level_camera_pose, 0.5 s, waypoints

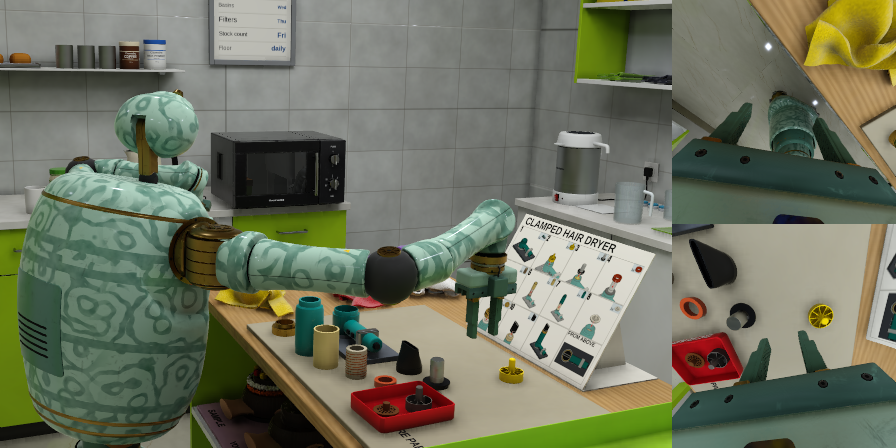R 294 525 1552, -1 100 0, 89 1 46, 39. L -343 532 2016, 0 100 0, 85 0 -52, 86. Base. Camera 647, 1 21 98, 100 -3 0
R573631638499600500589501546039 L414633754500600500585500448086 B500500500

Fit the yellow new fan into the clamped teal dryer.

R588638646500600500592500540042
